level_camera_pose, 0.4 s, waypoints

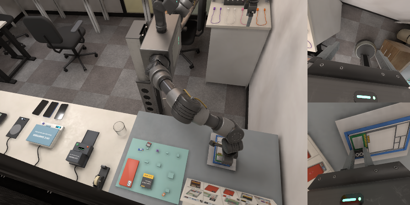R 237 1086 351, 0 100 0, 27 0 96, 25. L 518 826 1195, 0 100 0, -25 0 -97, 110. Base. Camera 1128, -11 81 57, 99 14 0
R559772338500600500527500596025 L630707549500600500475500403110 B500500500

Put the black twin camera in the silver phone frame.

R559772338500600500527500596040
